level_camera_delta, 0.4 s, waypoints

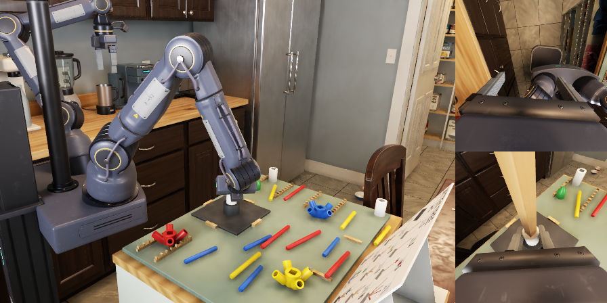R 23 492 1019, -11 61 78, 99 0 13, 31. L -451 173 1404, 0 100 0, 65 0 -76, 110. Base. Camera 580, 1 33 94, 100 -2 0

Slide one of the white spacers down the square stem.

R500500500500500500515 L500500500 B500500500
